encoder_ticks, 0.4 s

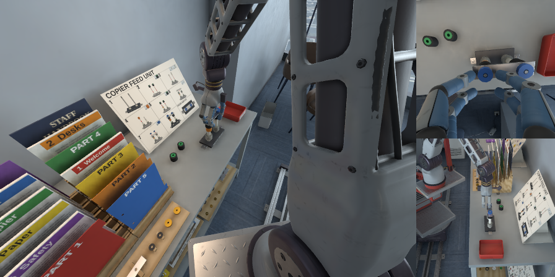R joints -9 25 111 0 43 52, 799 78 153, 1 0 -100, 73 -69 1, 34, tips 19 -25 146, 18 25 146, -18 24 146, -18 -25 146. Torso joints 363. Head -9 47. Camera 307 177 574, 67 -11 -73, -16 -99 0
1947,2334,3316,2046,2534,2643,34,19,-25,146,18,25,146,-18,24,146,-18,-25,146,363,1943,2586

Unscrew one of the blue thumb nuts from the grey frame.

1928,2333,3322,2047,2530,3227,33,19,-25,146,18,24,146,-18,23,146,-18,-24,146,363,1941,2585
